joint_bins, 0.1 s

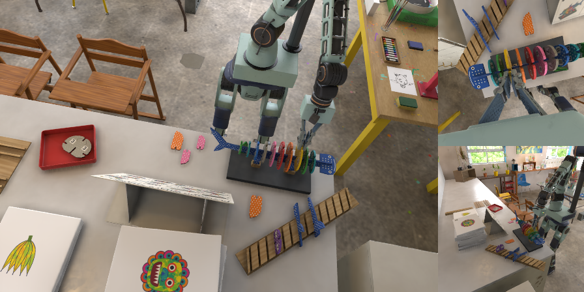R joints -69 18 -48 119 11 36 17, 454 183 196, 25 -1 -97, -2 -100 0, 5. Torso joints 425. Base. Camera 1120 -94 1100, -55 -1 -83, -15 98 9

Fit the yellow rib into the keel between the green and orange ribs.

129 129 129 129 129 126 127 0 128 128 128 128
